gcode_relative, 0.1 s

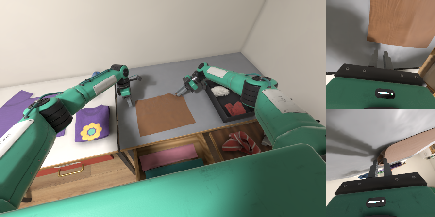R 703 -240 832, -13 76 -64, -98 -2 17, 17. L 684 68 833, -25 -7 -97, -97 -3 25, 17. Base. Head -12 54. Camera 129 -17 1507, 57 -12 -81, -21 -98 0

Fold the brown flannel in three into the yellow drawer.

T1 G91 G1 X3.9 Y-0.6 Z2.2 A-0.7 B-1.0 C0.0 S19.3
T2 G91 G1 X4.0 Y0.2 Z2.7 A0.0 B-1.1 C0.0 S16.9
